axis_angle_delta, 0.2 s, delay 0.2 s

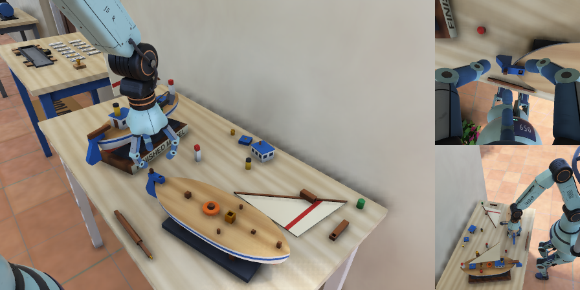R 369 160 164, 7 5 -100, -20 -98 -6, 58, tips 0 -36 146, 32 19 146, -32 18 147. Base. Camera 97 -416 614, 53 63 -57, 76 -65 -1

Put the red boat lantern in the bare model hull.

position: 1.9 5.8 -1.7; rotation: 0.32 -0.75 0.58 21.8; gripper: 5.8; thumb: 0.0 -0.1 0.0; index: 0.0 0.0 0.0; middle: 0.0 0.0 0.0
